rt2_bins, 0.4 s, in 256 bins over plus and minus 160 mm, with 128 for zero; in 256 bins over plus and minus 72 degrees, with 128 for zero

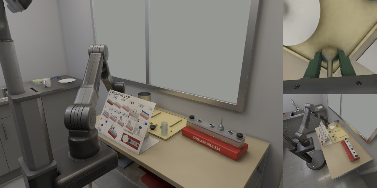R 541 326 29, 0 -1 -100, -75 -66 0, 32. Base. Camera -298 -807 665, 65 70 -32, 73 -69 -2

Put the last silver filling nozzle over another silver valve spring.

0 128 128 159 128 128 128 204 128 128 128
